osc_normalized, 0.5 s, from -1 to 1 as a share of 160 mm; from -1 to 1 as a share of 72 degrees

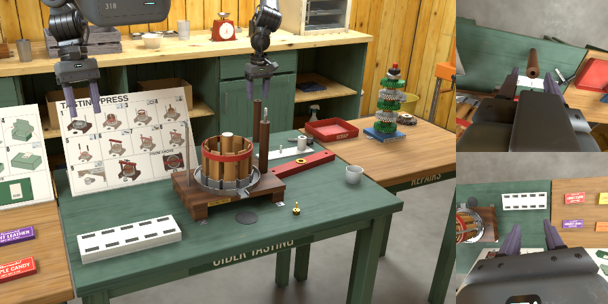R 506 -299 1125, 34 -1 -94, 0 -100 1, 47. L 240 415 971, -1 0 -100, 14 99 0, 54. Base. Camera 1603 -569 1518, -77 48 -42, 53 85 1

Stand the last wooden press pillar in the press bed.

[0.000, 0.000, 0.000, 0.000, 0.000, 0.000, 0.00, -0.001, 0.008, -0.214, 0.005, -0.005, 0.000, -0.14, 0.000, 0.000, 0.000]
